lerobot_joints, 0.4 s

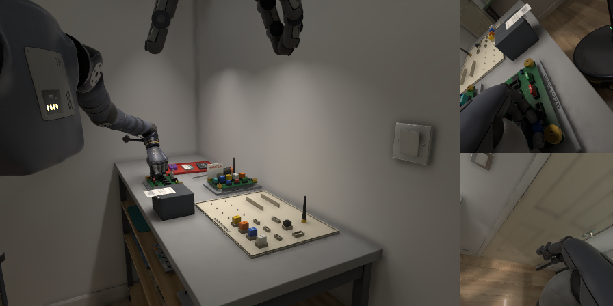R joints 118 73 -77 131 91 -95 58, 400 -270 454, 0 0 -100, 100 0 0, 96, tips 15 -12 123, 21 106 124, 4 106 125, -13 107 122, -28 104 102. L joints -24 62 33 33 98 -97 -134, 156 700 24, 0 0 -100, -45 89 0, 7, tips 18 -30 106, 18 -60 107, 7 -43 73, -10 -40 65, -21 -39 59. Torso joints 820. Base. Camera 390 -574 414, 6 97 -21, 100 -6 0
{"right_j1.pos": 118.2, "right_j2.pos": 73.4, "right_j3.pos": -77.0, "right_j4.pos": 131.5, "right_j5.pos": 91.2, "right_j6.pos": -95.1, "right_j7.pos": 57.9, "right_grip.pos": 100, "right_thumb_x.pos": 15.0, "right_thumb_y.pos": -12.0, "right_thumb_z.pos": 123.1, "right_index_x.pos": 21.1, "right_index_y.pos": 105.6, "right_index_z.pos": 124.2, "right_middle_x.pos": 4.0, "right_middle_y.pos": 106.3, "right_middle_z.pos": 125.3, "right_ring_x.pos": -12.5, "right_ring_y.pos": 106.7, "right_ring_z.pos": 121.6, "right_little_x.pos": -28.1, "right_little_y.pos": 104.4, "right_little_z.pos": 102.2, "left_j1.pos": -23.6, "left_j2.pos": 62.1, "left_j3.pos": 32.5, "left_j4.pos": 32.8, "left_j5.pos": 98.2, "left_j6.pos": -97.4, "left_j7.pos": -133.5, "left_grip.pos": 7, "left_thumb_x.pos": 17.7, "left_thumb_y.pos": -30.3, "left_thumb_z.pos": 106.3, "left_index_x.pos": 18.1, "left_index_y.pos": -60.4, "left_index_z.pos": 107.5, "left_middle_x.pos": 6.5, "left_middle_y.pos": -43.4, "left_middle_z.pos": 73.2, "left_ring_x.pos": -9.9, "left_ring_y.pos": -40.4, "left_ring_z.pos": 65.3, "left_little_x.pos": -21.2, "left_little_y.pos": -39.1, "left_little_z.pos": 59.1, "t1.pos": 819.7, "forward.pos": 0.0, "left.pos": 0.0, "turn_left.pos": 0.0}

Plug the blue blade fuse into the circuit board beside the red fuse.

{"right_j1.pos": 118.2, "right_j2.pos": 73.4, "right_j3.pos": -77.0, "right_j4.pos": 131.5, "right_j5.pos": 91.2, "right_j6.pos": -95.1, "right_j7.pos": 57.9, "right_grip.pos": 100, "right_thumb_x.pos": 14.9, "right_thumb_y.pos": -12.0, "right_thumb_z.pos": 123.1, "right_index_x.pos": 21.1, "right_index_y.pos": 105.6, "right_index_z.pos": 124.3, "right_middle_x.pos": 3.9, "right_middle_y.pos": 106.3, "right_middle_z.pos": 125.3, "right_ring_x.pos": -12.6, "right_ring_y.pos": 106.7, "right_ring_z.pos": 121.6, "right_little_x.pos": -28.2, "right_little_y.pos": 104.3, "right_little_z.pos": 102.2, "left_j1.pos": -23.4, "left_j2.pos": 62.2, "left_j3.pos": 32.4, "left_j4.pos": 32.6, "left_j5.pos": 98.1, "left_j6.pos": -97.4, "left_j7.pos": -133.6, "left_grip.pos": 0, "left_thumb_x.pos": 18.3, "left_thumb_y.pos": -37.0, "left_thumb_z.pos": 103.3, "left_index_x.pos": 19.2, "left_index_y.pos": -53.9, "left_index_z.pos": 104.5, "left_middle_x.pos": 6.6, "left_middle_y.pos": -43.4, "left_middle_z.pos": 69.0, "left_ring_x.pos": -9.9, "left_ring_y.pos": -40.3, "left_ring_z.pos": 60.8, "left_little_x.pos": -20.2, "left_little_y.pos": -40.2, "left_little_z.pos": 55.3, "t1.pos": 819.8, "forward.pos": 0.0, "left.pos": 0.0, "turn_left.pos": 0.0}
